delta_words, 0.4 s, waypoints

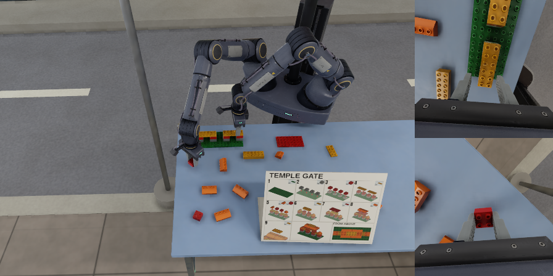R -91 1136 811, 0 100 0, -72 0 69, 30. L 115 1102 968, -1 100 0, -10 0 100, 46. Base. Camera 1185, -2 77 64, 100 2 0

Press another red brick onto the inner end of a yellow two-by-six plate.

R right 54 up 38 away 91 ccw 27 close 30 L right 137 up 1 near 61 tipaway 3 ccw 25 tipleft 1 B500500500
